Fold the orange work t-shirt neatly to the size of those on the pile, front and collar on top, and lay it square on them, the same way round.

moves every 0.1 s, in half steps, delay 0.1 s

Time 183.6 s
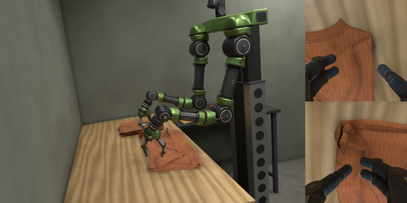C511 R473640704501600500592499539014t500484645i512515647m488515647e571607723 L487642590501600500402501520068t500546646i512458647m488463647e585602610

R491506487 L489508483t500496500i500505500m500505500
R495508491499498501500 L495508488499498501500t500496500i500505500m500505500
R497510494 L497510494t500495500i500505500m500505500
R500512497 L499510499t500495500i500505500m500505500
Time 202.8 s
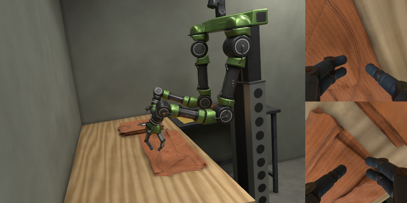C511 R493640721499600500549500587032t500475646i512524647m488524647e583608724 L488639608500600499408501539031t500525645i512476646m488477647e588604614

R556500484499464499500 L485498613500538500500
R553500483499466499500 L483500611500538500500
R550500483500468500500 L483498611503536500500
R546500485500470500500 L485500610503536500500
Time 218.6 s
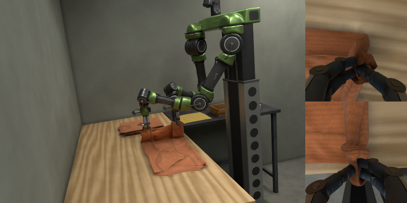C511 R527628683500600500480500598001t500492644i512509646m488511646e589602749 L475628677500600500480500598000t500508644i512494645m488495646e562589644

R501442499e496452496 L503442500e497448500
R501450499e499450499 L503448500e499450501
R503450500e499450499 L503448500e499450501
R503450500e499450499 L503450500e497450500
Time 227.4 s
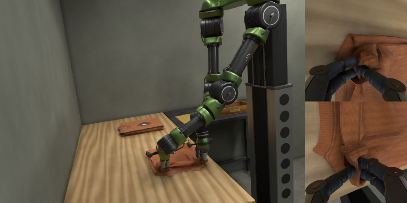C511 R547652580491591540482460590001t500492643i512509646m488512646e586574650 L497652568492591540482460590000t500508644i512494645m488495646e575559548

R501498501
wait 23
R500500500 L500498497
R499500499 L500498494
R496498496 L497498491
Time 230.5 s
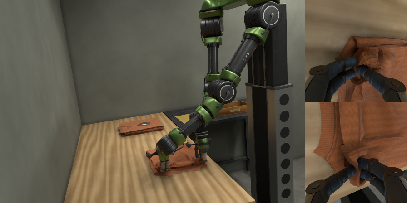C511 R546651579491591540482460590001t500492643i512509646m488512646e585574649 L496652566492591540482460590000t500508644i512494645m488495646e572557547

hold
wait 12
Rt500527482i500476486m500475487 Lt500471481i500520489m500524486
Rt500515491i500487493m500486493 Lt500484490i500510495m500512493
Rt500495500i500504499m500502499 L503498500t500504499i500493500m500493499
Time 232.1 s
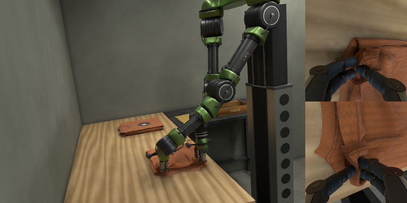C511 R546652579491591540482460590001t500493643i512510646m488512646e585574648 L496652565492591540481460590000t500508644i512494645m488495646e571557546

Rt500483502i500514500m500511500 Lt500516502i500483502m500482501
Rt500481503i500515501m500513501 Lt500519502i500481502m500480501
Li500487502
Rt500495501i500504501m500505501 Lt500505500i500495500m500494500
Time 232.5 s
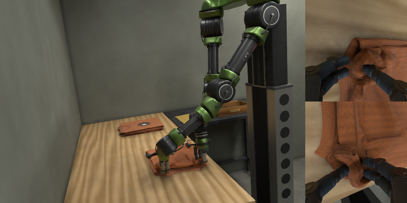C511 R546652579491591540482460590028t500476645i512522646m488522646e585574648 L496652565492591540481460590027t500523645i512478646m488478646e571557546

Ri500501500m500501500 Lm500499500
Rt500501500
R501498499 L503498500
R502498496 L503498497
R503498494 L503496494
R504498493 L503496494
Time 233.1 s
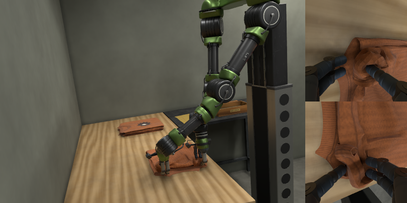C511 R546651578491591540482460590032t500474646i512524647m488524647e585574648 L496652565492591540481460590032t500525645i512476646m488475646e571556546

R504498493 L506496495
R503496492 L506496495
R502496493 L504496493
R502494493 L503494492
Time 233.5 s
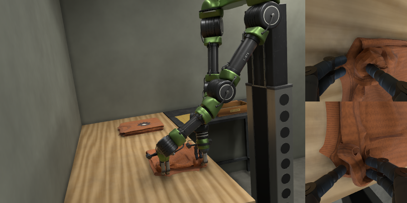C511 R546651577491591540482459590032t500474646i512524647m488524647e584574647 L496651563492591540481460590032t500525645i512476646m488475646e572557545

R503494492 L503492492
R503490492499500499500 L505488490497500500500
R505484490496500498500 L505482490494500500500
R505476490493500498500 L505474490492500500500
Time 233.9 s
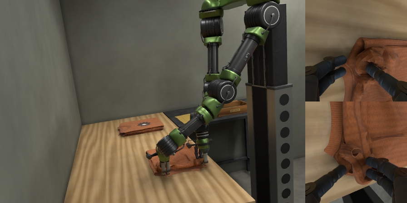C511 R547650575492592539482460590032t500474646i512524647m488524647e584573645 L497651562492592539481460590032t500525645i512476646m488475646e573557545

R504470493490500498500 L506468492490500498500
R503466494486500497500 L506464495486500497500
R502462496480500496500 L503460497483500497500
R501458499477500496500 L503458500479500495500
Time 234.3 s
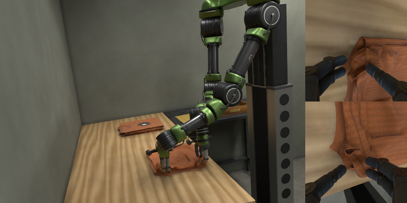C511 R547646573493594534481465592032t500474646i512524647m488524647e585574648 L497646560493594534481466592032t500525645i512476646m488475646e579562547

R501456501476500495500 L501454501476500495500
R501456501476500495500 L501456501473500495500
R501464501479500495500 L500464503477498496500
R503476503486500497500 L501476504486500497500
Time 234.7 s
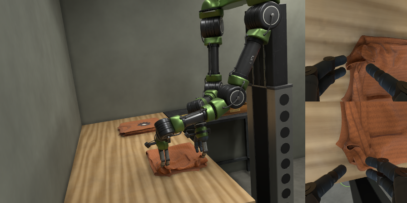C511 R547638572495598520480479596032t500474646i512524647m488524647e587575654 L497638559496598520480480596032t500525645i512476646m488475646e585566551

R501488501 L501486501493500498500
R501496501497500500500
hold
hold
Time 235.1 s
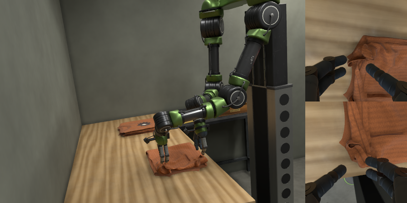C511 R547635572497599514480486597032t500474646i512524647m488524647e588576657 L497635559497599513480486597032t500525645i512476646m488475646e586566553

hold
hold
hold
R501498504t500505500i500495500m500495500 L501500507499500499500t500496500i500504500m500504500
R500500511497500500500 L501500513497500500500
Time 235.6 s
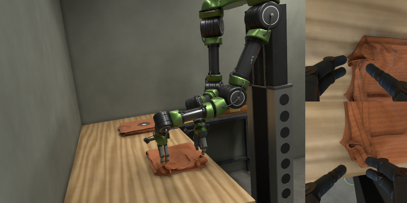C511 R547635572497599514480486597032t500475646i512524647m488524647e588576657 L497635559497599513480486597032t500525645i512476646m488476646e586566553

R499500523493500498500t500505500i500495500m500495500 L498500524493500498500t500496500i500504500m500505500
R499502531490500498500t500504499i500497499m500497499 L497500532490500498500t500501500i500499500m500500501
R499504542487500498500t500510497i500493498m500493498 L496502545487500498500t500493498i500505499m500505499
R497506549485500498500t500503499i500498499m500498499 L494506555485500498500t500498500i500502500m500502500
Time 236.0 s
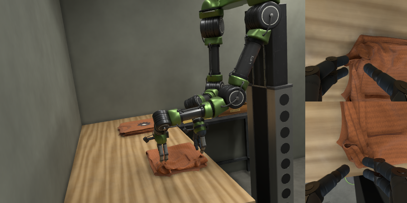C511 R547635576498600509480490597020t500481645i512518646m488518646e590576661 L497635563499600509480491597025t500522645i512479646m488479647e585566554

R497510555483500497500t500498501i500501501m500501501 L495510559483500497500t500493498i500505499m500507498
R497512555483500497500 L494512558483500497500t500501502i500501501m500500501
R497516549483500497500 L495514554485500498500t500495499i500504499m500505499
R497518547486500497500 L494518549487500498500t500503502i500499501m500498501
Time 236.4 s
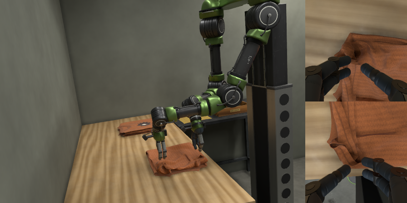C511 R546637585500600499480501598019t500482645i512518647m488517647e596576669 L495638573501600499480501598017t500517645i512483646m488483646e584566559

R497524541487500498500 L496524545487500498500t500502501
R499532540487500498500 L496530542487500498500
R499540537489500497500 L497536538487500498500
R499542531490500498500 L499540531490500498500t500501500
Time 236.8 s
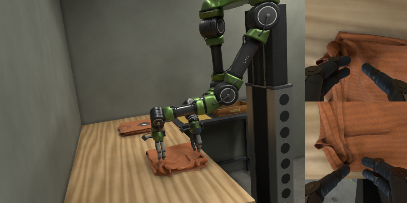C511 R545642593502600490480510597019t500481645i512518647m488518647e601576675 L494642581502600491480510597019t500518646i512482647m488483647e581565564

R499540523492500500500 L501540521493500498500
R500536511493500498500 L500536511493500498500
R500534506494500500500 L501534507494500500500
R501530501 L500528503
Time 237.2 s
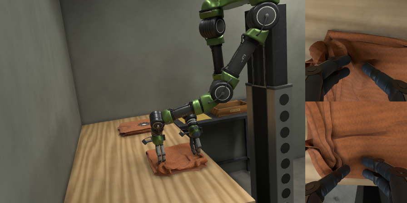C511 R545649596503599485480515597019t500481645i512518647m488518647e604576676 L494650584504599485480515597020t500519646i512482647m488482647e577562567

R501524501497500500500 L501524501497500500500
R501518501 L503518500
R501514501 L503512500
L503508500
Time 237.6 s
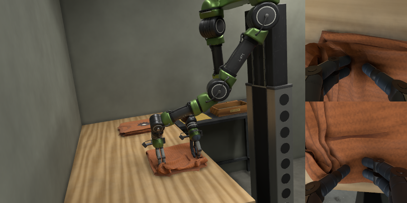C511 R545654597503599484480517597019t500481645i512518647m488518647e603576675 L494654585504599484480517596019t500519645i512482647m488482647e573559568

hold
R503504500
hold
Rm500502500 Lt500502501
Ri500502501
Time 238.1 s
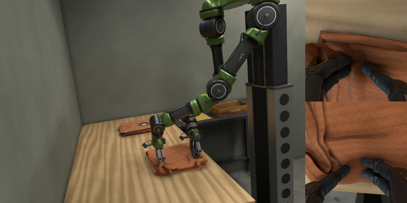C511 R545654597503599484480517597019t500481645i512517646m488517646e603576675 L494654585504599484480517597018t500518645i512482647m488482647e572559568

Rm500502501
Rt500495500i500507501m500507501 Lt500507501i500496500m500496500
R503504497t500487500i500517501m500517501 L503504497494500500500t500517501i500488500m500487500
R503506494501500501500t500480500i500529500m500529500 L503504494493500498500t500529500i500480500m500480500
R504506493504500502500t500475500i500539498m500539498 L504504493t500540498i500475500m500475500
R504506496506500500500t500471499i500547495m500546495 L507506493500500500500t500548495i500473500m500473500
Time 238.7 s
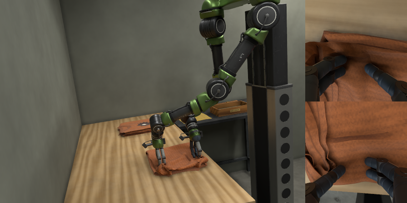C511 R545654596503599484480517597040t500470646i512527646m488528646e603576674 L494654584504598482480519596038t500527645i512472647m488471647e572559568

R504508496506500500500t500472499i500550491m500549491 L507508493503500500500t500552490i500472499m500472499
R504510496504500499500t500473499i500551486m500549486 L507510493504500499500t500552485i500477500m500477500
R504510496503500500500t500485501i500534489m500533489 L506510492503500500500i500481500m500480499
R503504494t500490500i500518491m500517492 L504506493503500500500t500514494i500487499m500487499
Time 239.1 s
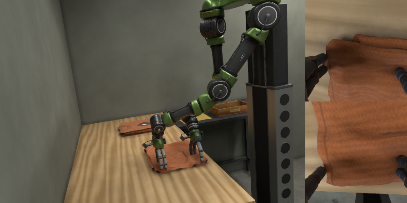C511 R545654594502599488480512597126t500434645i512583639m488583639e601576674 L494654583503599484480516597126t500584638i512439647m488438647e573559567

R504500493501500501500i500502500m500501501 L507502493t500497503m500494499
R506498492503500500500t500498500i500493506m500492507 L506498492503500500500t500490508
R506498492i500489508m500484511 L507498490t500486510i500499500
R503500492i500487508m500481511 L505498490503500500500t500484510
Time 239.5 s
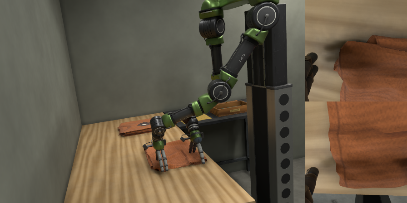C511 R545655593501599490480510597126t500425645i512597634m488597634e601576674 L494655582503599487480514597126t500596633i512426646m488426646e574560566

R503500492501500501500i500484509m500482509 L505500490t500483510
R503502492i500485507m500485506 L503502489501500501500t500483509
R505504490500500500500i500485506m500487503 L503504489500500500500t500484507
R505504490i500487505m500486502 L506506489500500500500t500485506
